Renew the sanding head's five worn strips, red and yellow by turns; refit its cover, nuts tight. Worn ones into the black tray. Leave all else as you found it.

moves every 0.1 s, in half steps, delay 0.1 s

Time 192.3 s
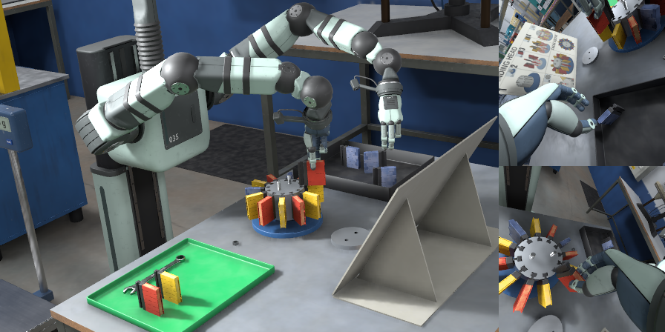C522 R525658642494598483509518598007t513530605i518550604m503549602r492534556e457595634 L575660680501599510507490599025t513479604i520441605m505442605r492467554e529593748

L498474501
hold
L497498499
hold
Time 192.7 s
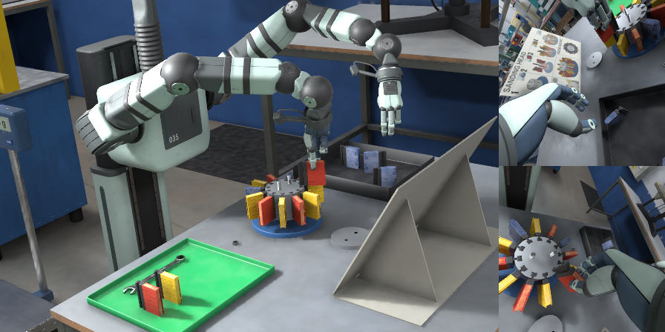C522 R525658642494598483509518598007t513530605i518550604m503549602r492534556e457595634 L575653680500599510507490599025t513479604i520441605m505442605r492466555e528590748

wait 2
L494498499
R494498499
L496498498
L496498498
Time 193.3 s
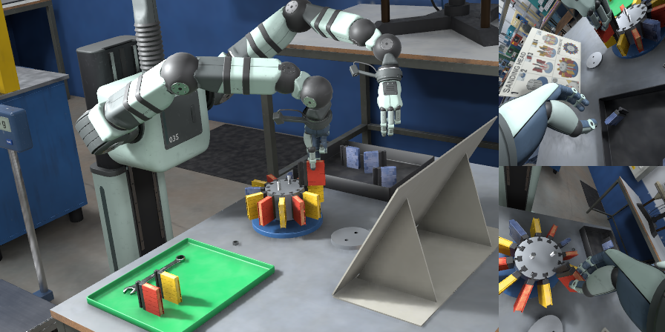C522 R525658641494598483509518598007t513530605i518550604m503549602r492534556e457595634 L575653679500599510507490599025t513479604i520441605m505442605r492466555e528590748

hold
hold
R497502502
R498504504499500498500
R498504504
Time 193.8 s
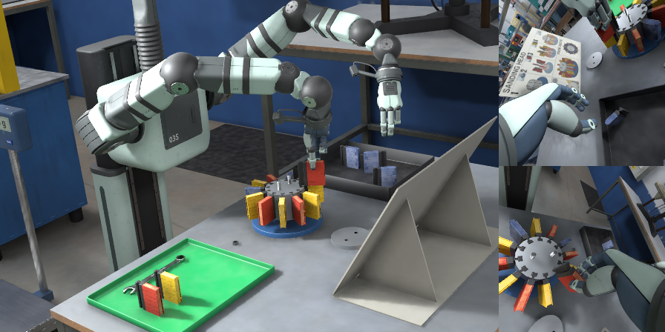C522 R525658641494598483509518598007t513530605i518550604m503549602r492534556e457595634 L575653679500599510507490599025t513479604i520441605m505442605r492466555e528590748

hold
R497502499
hold
R496500500
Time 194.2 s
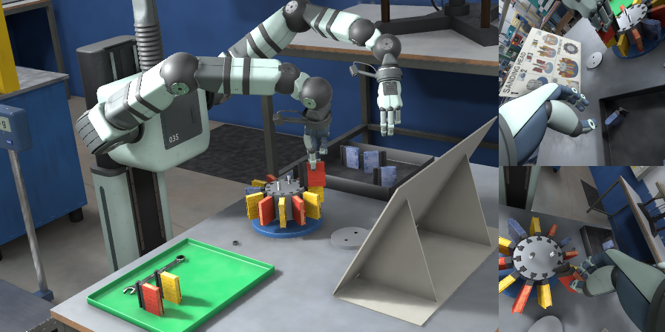C522 R525659642495598482509518598007t513530605i518550604m503549602r492534556e457595634 L575653679500599510507490599025t513479604i520441605m505442605r492466555e528590748

R497500502
R497500499
R496500498
R494500499
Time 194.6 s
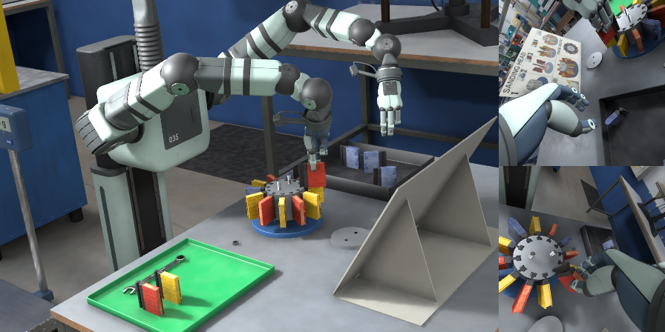C522 R525659642495598482509518598007t513530605i518550604m503549602r492534556e457595634 L575653679500599510507490599025t513479604i520441605m505442605r492466555e528590748

R496502500
R496502500
R496502500
hold
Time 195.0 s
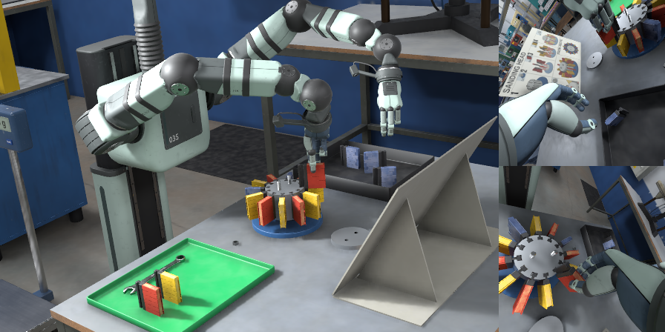C522 R525660642495598482509518598007t513530605i518550604m503549602r492534556e457595633 L575653679500599510507490599025t513479604i520441605m505442605r492466555e528590748

R497500499
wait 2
R496502500
R496506500
R497514499
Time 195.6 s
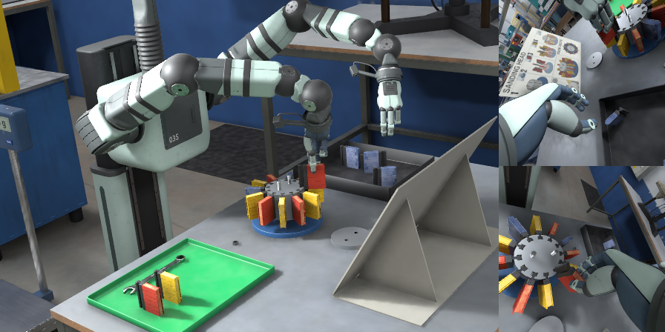C522 R525661642495598482509518598007t513530605i518550604m503549602r492534556e457595633 L575653679500599510507490599025t513479604i520441605m505442605r492466555e528590748

R497520499
R497526499
R497528499500500500500
R497532499
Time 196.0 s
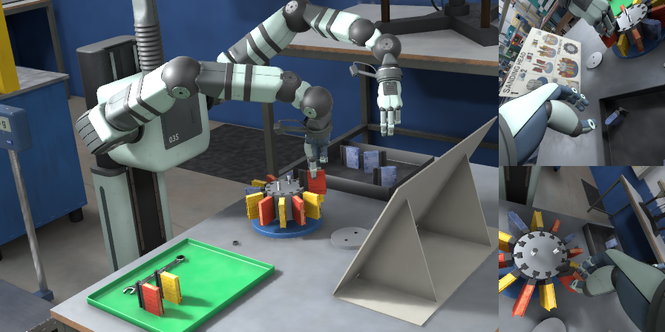C522 R525665642495598482509518598007t513530605i518550604m503549602r492534556e457597632 L575653679500599510507490599025t513479604i520441605m505442605r492466555e528590748

R497536499501500502500
R496532500
R496526500
R497514499
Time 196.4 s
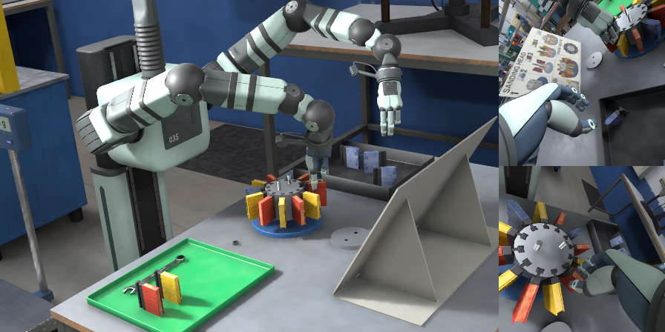C522 R525672642493598483509518598007t513530605i518550604m503549602r492534556e459600631 L575653679500599510507490599025t513479604i520441605m505442605r492466555e528590748

R497508499
hold
R496500500498500501500
hold
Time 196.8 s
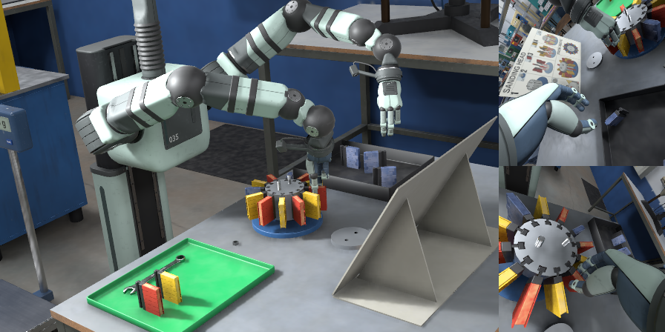C522 R525674642494598483509518598007t513530605i518550604m503549602r492534556e459601631 L575653679500599510507490599025t513479604i520441605m505442605r492466555e528590748

hold
Rt500509498i500496499m500496499 L472498494500518500500
Rt500503499i500499499m500499499 L445498488500540500500
Rt500500499i500501500m500501500 L412500481502564499500
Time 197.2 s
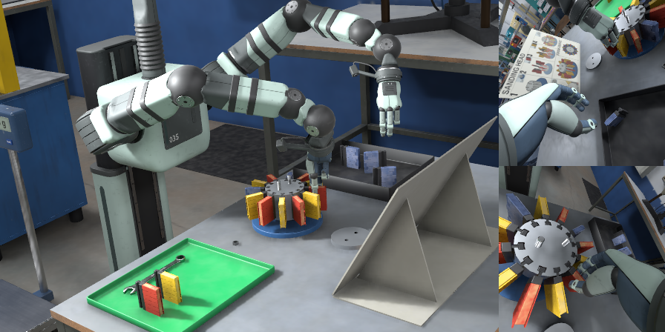C522 R525674642493598482509518598008t513529605i518550604m503549602r492534556e459601632 L573653679501599510512490599025t513479604i520441605m505442605r492466555e528590748

R496498500t500499500 L388502474502582499500
R496482500i500501500m500501500 L377502472500590500500
R493462497502504499500t500499500i500502500m500501500 L376500473500592500500
R477442479502530499500t500498499i500503500m500503500e466474469 L377502474500592500500
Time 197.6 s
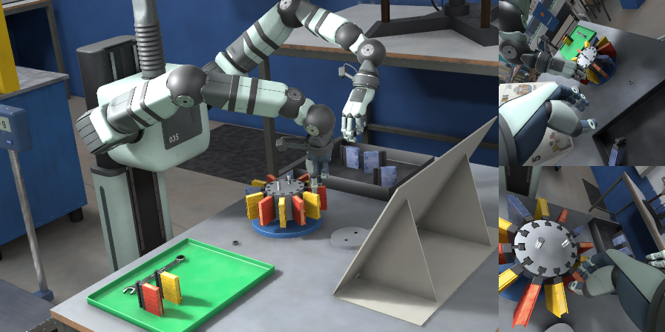C522 R525673642493598482509518598011t513527605i518551604m503550602r492534556e459601632 L552654673507599508563489577025t513479604i520441605m505442605r492466555e524586743

R454436458502558499500i500503500m500503500 L376504473501590502500
R433452436502584496500t500496500i500503501m500504501 L375508471501590502500
R423472424502602496500t500496500i501503501m501503502 L383514473501586502500
R419484419502608496500m502503502 L411530479501566502500
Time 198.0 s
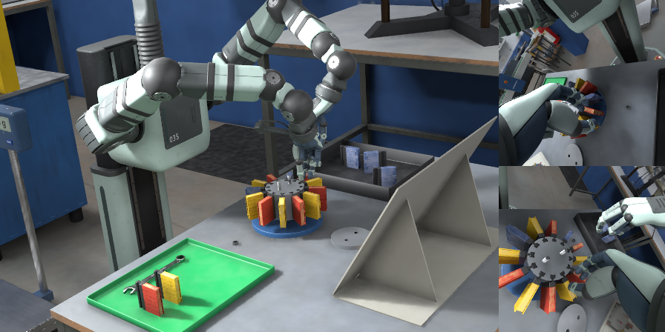C522 R517662634488598487546517587017t513525604i518555604m503554603r492534556e444593619 L526655668511599502598489519025t513479604i520441605m505442605r492466555e516580731

R420492423502610496500i502500501m502501502 L443542489501542502500
R421496425501610497500e385514450 L473536498498520501500
R423496424502610499500 L492522503
R421498425501610497500
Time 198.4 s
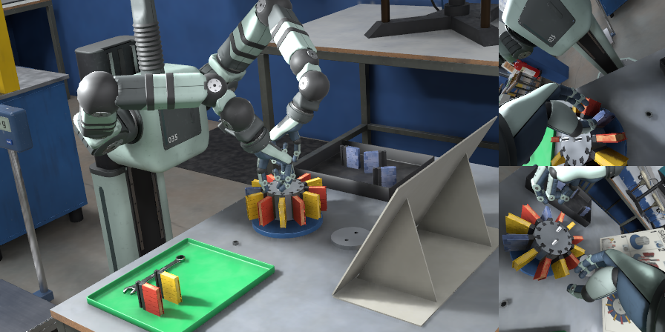C522 R499660617485599500596514526021t513522604i520556605m505556605r492534556e416594603 L511662664510599499598490484025t513479604i520441605m505442605r492466555e511580721

R421500425499610498500 L502502503500500500500
R420500423500610500500
R420500423500610500500
R421502425498610501500e490468521
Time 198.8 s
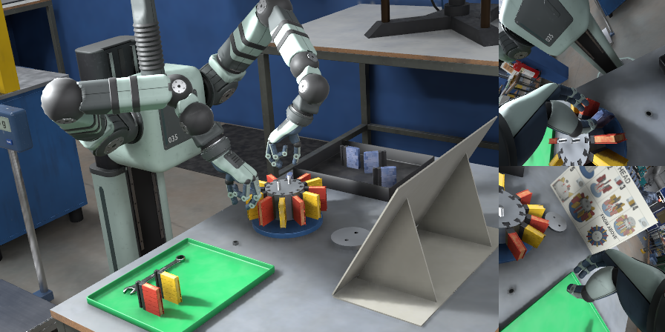C522 R482660600491599510584513448021t513522604i520556606m505556605r492534556e400594602 L512663664510599498598490483025t513479604i520441605m505442605r492466555e511581720

R421502425498610501500e510440541
R419502426498610504500e527434549 L499498503
R419506426498610504500e546442549
R420514423499612503500e559460541
